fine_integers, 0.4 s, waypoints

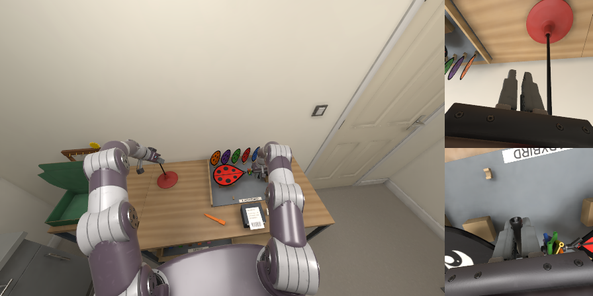R 558 -344 111, 0 0 -100, 3 100 0, 14. L 653 245 272, 37 -31 -88, 48 87 -10, 12. Base. Camera 26 -16 933, 71 -12 -69, -17 -99 0
55782,-34438,11142,549,31389,23,1410,65314,24538,27240,6380,26009,-3030,1194,0,0,0

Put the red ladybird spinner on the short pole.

55761,-34318,11125,703,31339,25,0,65311,24661,27215,6374,26035,-3052,1194,365,6274,-2
